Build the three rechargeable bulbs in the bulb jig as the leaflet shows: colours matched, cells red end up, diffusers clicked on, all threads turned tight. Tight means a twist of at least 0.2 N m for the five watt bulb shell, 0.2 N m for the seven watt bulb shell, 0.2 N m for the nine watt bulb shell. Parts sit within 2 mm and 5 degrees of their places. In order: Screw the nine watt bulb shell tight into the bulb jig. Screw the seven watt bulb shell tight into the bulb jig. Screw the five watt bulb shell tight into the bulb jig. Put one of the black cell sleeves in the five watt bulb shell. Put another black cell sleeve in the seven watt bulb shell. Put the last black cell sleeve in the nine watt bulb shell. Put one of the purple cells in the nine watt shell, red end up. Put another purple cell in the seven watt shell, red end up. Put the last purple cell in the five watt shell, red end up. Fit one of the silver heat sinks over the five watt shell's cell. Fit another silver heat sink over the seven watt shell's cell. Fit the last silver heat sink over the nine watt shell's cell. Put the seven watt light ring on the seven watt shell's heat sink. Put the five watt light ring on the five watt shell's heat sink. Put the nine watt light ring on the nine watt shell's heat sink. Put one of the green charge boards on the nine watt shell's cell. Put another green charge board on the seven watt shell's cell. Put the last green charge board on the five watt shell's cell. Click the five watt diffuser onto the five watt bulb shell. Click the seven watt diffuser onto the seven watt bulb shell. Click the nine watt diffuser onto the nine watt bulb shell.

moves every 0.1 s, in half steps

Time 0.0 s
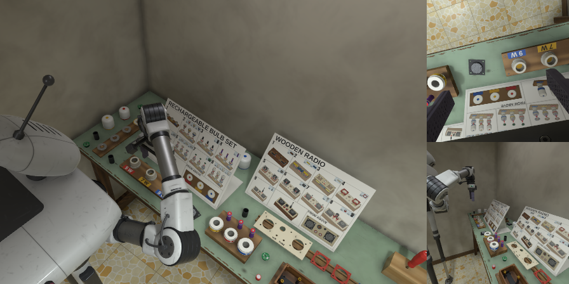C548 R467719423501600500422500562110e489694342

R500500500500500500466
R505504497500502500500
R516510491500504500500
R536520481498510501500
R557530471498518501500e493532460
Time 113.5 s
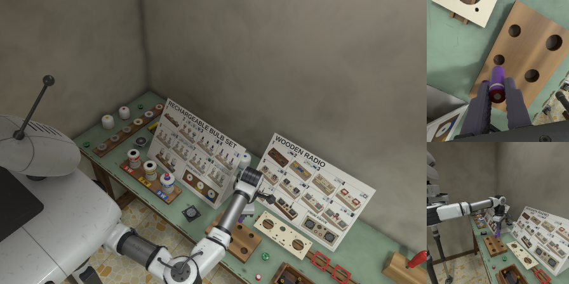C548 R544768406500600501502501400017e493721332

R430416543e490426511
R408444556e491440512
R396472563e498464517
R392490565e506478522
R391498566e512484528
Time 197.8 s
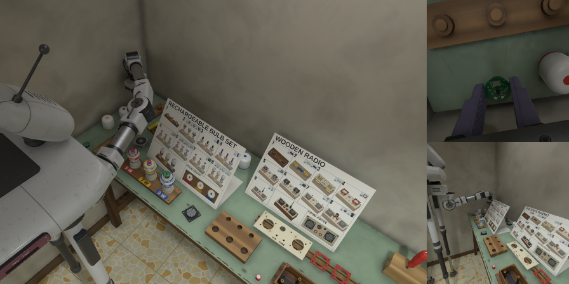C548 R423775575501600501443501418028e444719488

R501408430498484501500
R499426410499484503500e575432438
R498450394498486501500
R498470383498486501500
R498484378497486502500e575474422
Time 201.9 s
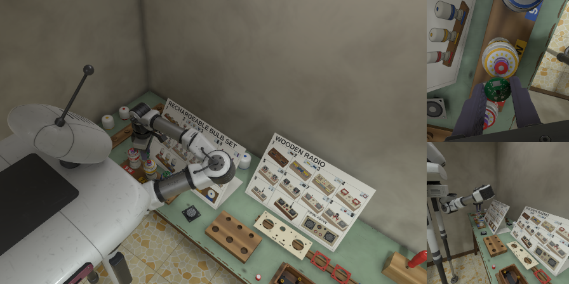C548 R448760467500600500484500401029e517700408

hold
R508508493
R515516486
R515520486
R509522492
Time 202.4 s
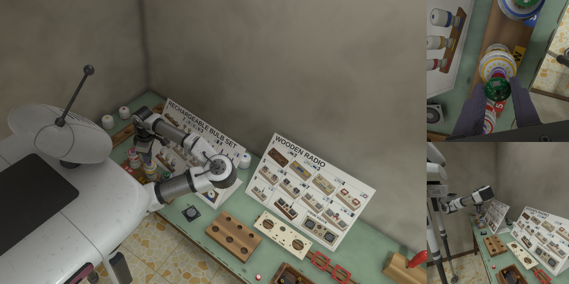C548 R450763465500600500484500401029e519702405

R505522497
R502520499
R500512500
hold
hold
R500500500500500500511
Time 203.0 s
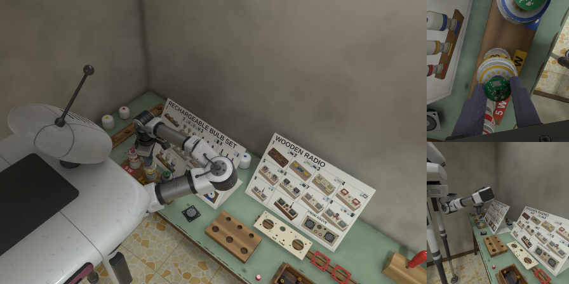C548 R451767464500600500484500401029e519704405

hold
hold
hold
hold
hold
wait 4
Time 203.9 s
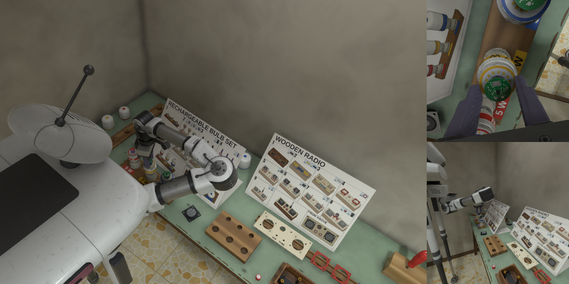C548 R451767464500600500484500401040e519704405

R500486500
R497470502500498500503
R483462510e492488518
R461462521500498500500
R434478538500496500500
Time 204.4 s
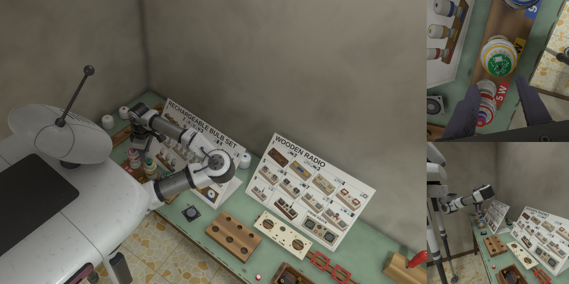C548 R445759467500600500486500401043e517700409

R409496551500494500500
R395506559500494500500e447506635
R390508562500494500500e438522639
R388508561500494500500e422510624
R388506561502494499500e410498608
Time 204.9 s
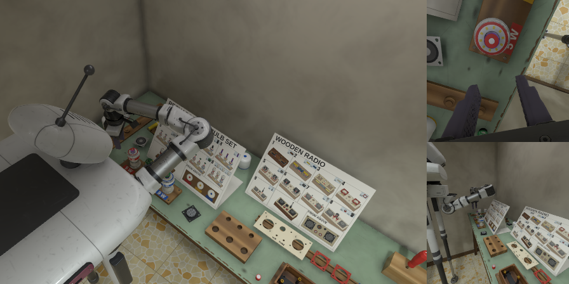C548 R416760484501600500492500400043e500699443

R389506563503494501500
R389508563501494502500
R389508563501494502500
R389510563503494501500
R394522560503494501500
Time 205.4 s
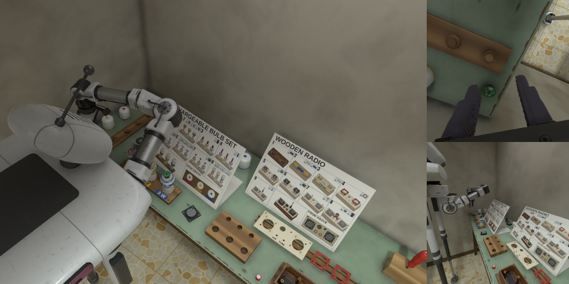C548 R385763500500600500497500400043e472700466

R403538557500494500500
R429562541500494500500e429548541
R455576526503494501500e461550528
R480566514e481534516
R496542505
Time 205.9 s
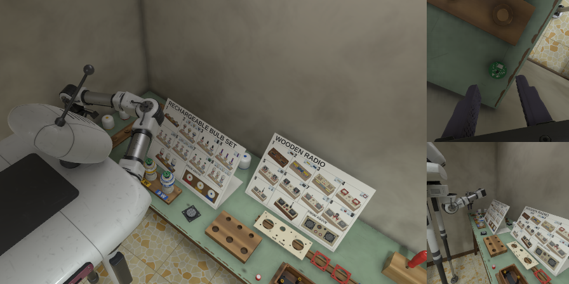C548 R371777508500600500502500400043e455710476

R500520500501498502500
hold
R501502502
hold
R500500500
hold
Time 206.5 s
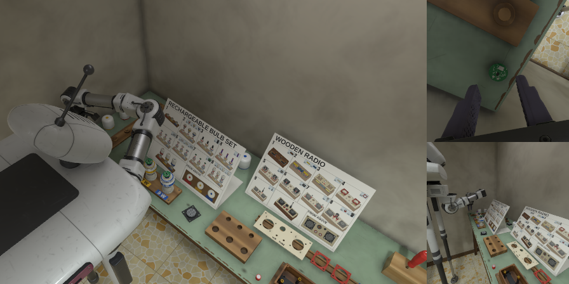C548 R371780508500600500502500400043e455711476

R500506500
R497520499
R496540500
R495558499
R496560500
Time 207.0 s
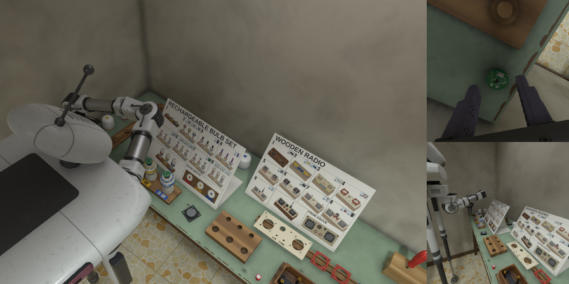C548 R370790508500600500502500400043e454715477

R497548499
R500528500
R500510500
R500502500
R500500500500500500460
R500500500500500500460
R500500500500500500460
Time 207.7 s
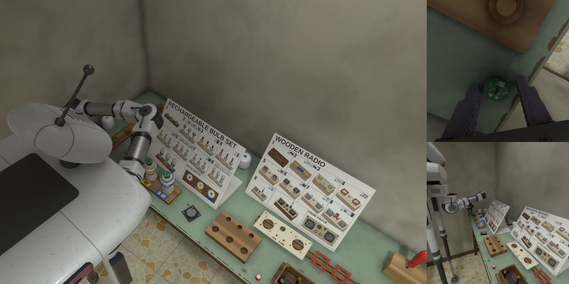C548 R370795508500600500502500400043e453719478

hold
hold
R500500500500500500471
hold
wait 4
R500486500
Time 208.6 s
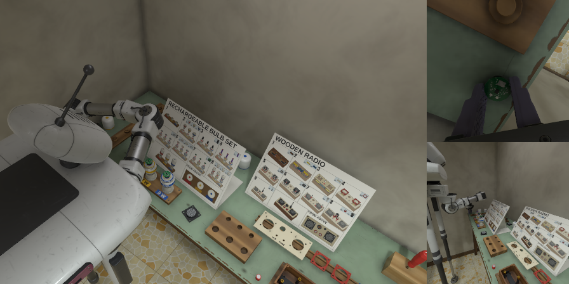C548 R370795508500600500502500400029e453719478

R500466500
R503436498500498500500
R511410496500496500500
R531396486500494500500
R551396477500492500500
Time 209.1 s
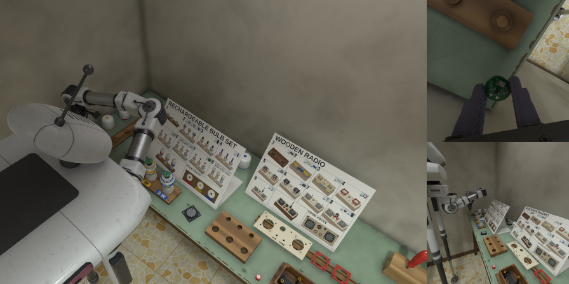C548 R375773506499600501506501400029e458709475

R575414465499492498500e574458461
R594436454497492499500
R609462448497492499500
R614482445498492501500
R614494442498492501500
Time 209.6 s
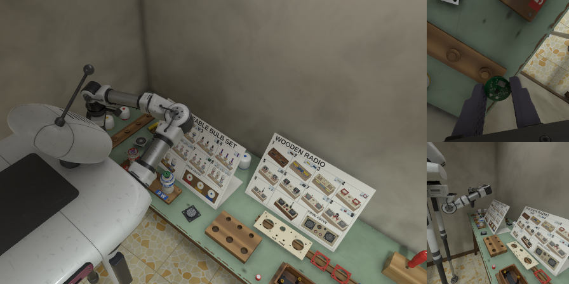C548 R402761493499600501514501401029e483700460

R614498442497492499500e600508418
R606498447499494498500e590518420
R594500454499494498500e576518423
R566500466e552508439
R541500478498498501500
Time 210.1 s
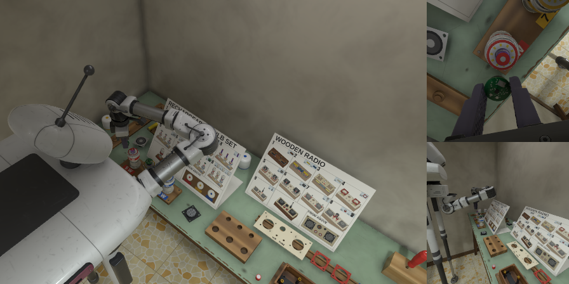C548 R426760481500600501519501402029e505703439

R518500492
R506502499
hold
hold
R511508498
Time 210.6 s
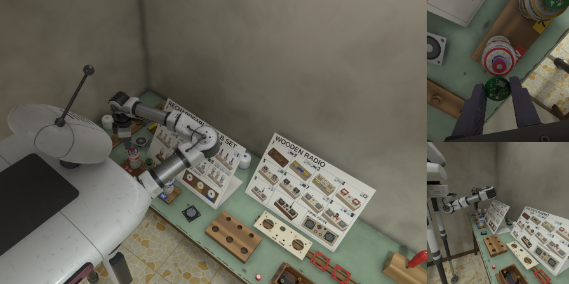C548 R427761480500600500519500402029e507703437

R521514497
R520518495
R514520496
R509522499
R503520501
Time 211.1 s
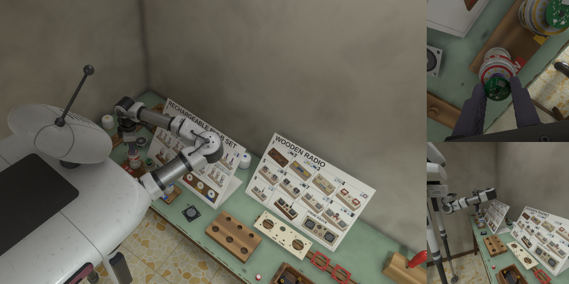C548 R432766480500600500519500402029e510706434

R500512500
hold
hold
R500500500500498500511
hold
hold
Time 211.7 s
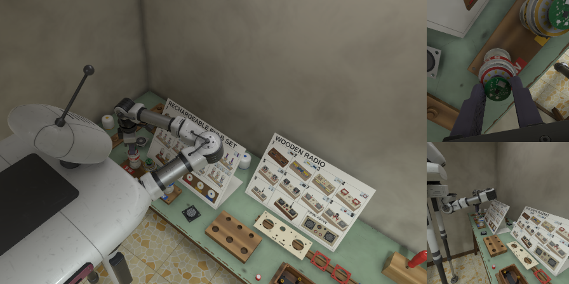C548 R432767480500600500520500402031e510707434

hold
hold
hold
R500488500500502500525
R499474503500504500500
R496464516500508500500
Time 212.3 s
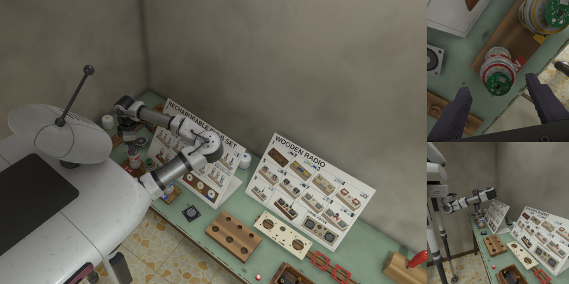C548 R431763480500600500518500402065e509705434

R489462537500514500500
R480478565500522500500
R473496588499526498500
R467506605499528498500e444504575
R465508614502530499500
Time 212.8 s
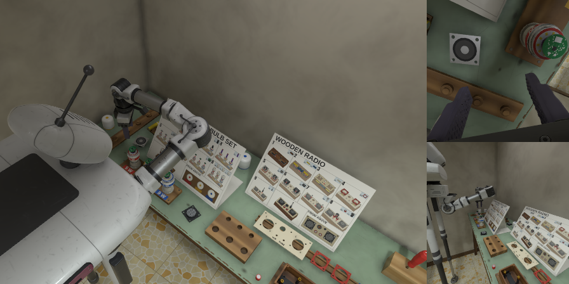C548 R424760502500600499496499400065e499702446

R464508616502532499500
R464508616502532499500
R464508616502530499500
R464508616502530499500
R464508616502532499500
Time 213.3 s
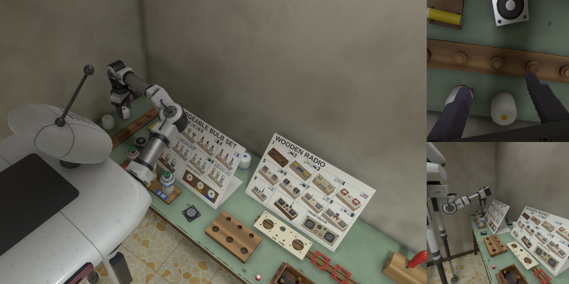C548 R414761534500600499467499406065e477705465

R464510616503532498500
R465520611504530500500
R468532600504528500500
R478550573502526499500
R486564548502522499500
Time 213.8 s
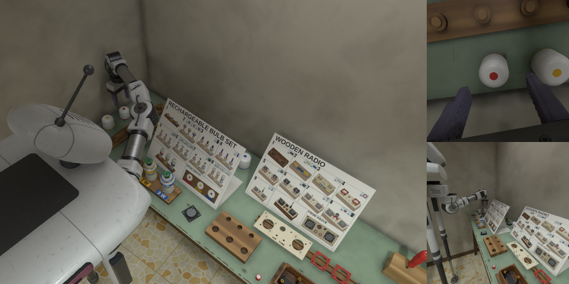C548 R406770558500600499443499418065e449715478

R494558525502516499500
R498540508502510499500
R501520502
R501506502502502499500
hold
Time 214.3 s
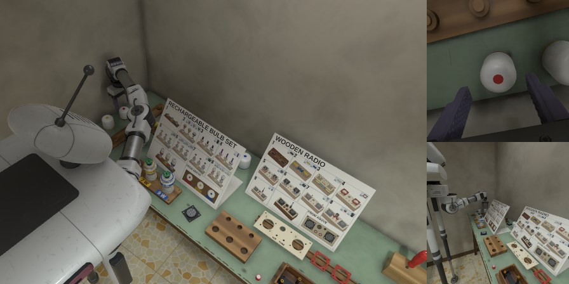C548 R406777561500600500437500422065e445720480

R500500500
hold
hold
R500508500
R497520499
